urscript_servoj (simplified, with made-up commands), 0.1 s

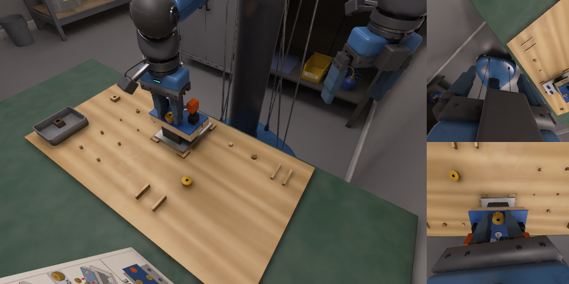R joints 21 -3 97 0 -94 -169, 395 -334 107, 0 0 -100, -52 -86 0, 33. L joints -24 12 96 0 -108 24, 468 40 202, 0 0 -100, 0 -100 0, 94. Torso joints 845. Base. Camera 823 -280 481, -66 8 -74, 10 99 2
right: servoj([0.3601, -0.0553, 1.6968, 0.0011, -1.6406, -2.9574])
right: rq_move(165)
left: servoj([-0.4244, 0.2112, 1.6738, -0.0001, -1.8853, 0.4244])
left: rq_move(0)
set_torso([0.845])
set_base([0.000, 0.000, 0.0000])

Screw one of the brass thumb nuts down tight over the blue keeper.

right: rq_move(254)
set_base([0.000, 0.000, -0.0002])
